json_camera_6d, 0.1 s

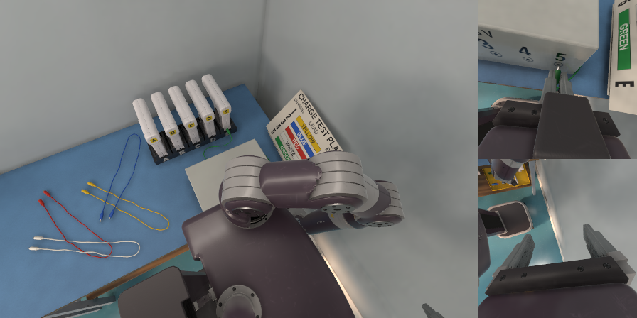R 399 262 408, 15 5 99, 89 -43 -12, 94. L 134 141 923, -35 -31 89, 89 -39 22, 10. Base. Head 63 63. Camera 935, 0 -45 -89
{"right": {"position": [0.399, 0.262, 0.408], "rotation": [-0.424, -0.899, 0.109, 0.893, -0.435, -0.119], "gripper": 0.094}, "left": {"position": [0.134, 0.141, 0.923], "rotation": [-0.281, -0.868, -0.409, 0.895, -0.391, 0.216], "gripper": 0.010}, "base": [0.000, 0.000, 0.000], "head": [1.100, 1.099]}

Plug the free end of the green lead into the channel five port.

{"right": {"position": [0.399, 0.262, 0.408], "rotation": [-0.424, -0.899, 0.111, 0.892, -0.435, -0.119], "gripper": 0.094}, "left": {"position": [0.133, 0.138, 0.925], "rotation": [-0.281, -0.868, -0.409, 0.895, -0.391, 0.216], "gripper": 0.000}, "base": [0.000, 0.000, 0.000], "head": [1.100, 1.099]}
